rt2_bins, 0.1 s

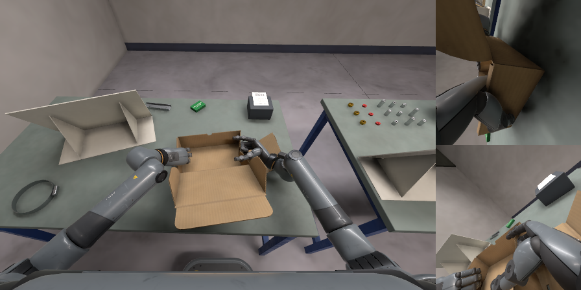R 559 -79 78, 1 99 -10, 100 -2 -5, 61, tips 18 -7 122, 28 96 126, 6 44 75, -13 40 66. L 540 161 30, 59 13 -80, -17 98 4, 9, tips 12 -31 123, 24 -57 121, 6 -57 121, -14 -61 121. Base. Head 0 52. Camera 121 1 659, 62 0 -79, 0 -100 0

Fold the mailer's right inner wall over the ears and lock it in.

0 128 128 128 128 128 128 95 128 128 128 128 128 128 128 128 128 128 128 128 128 128 138 128 128 128 214 129 132 128 128 123 129 128 124 129 128 125 128 128 128 128 128 128
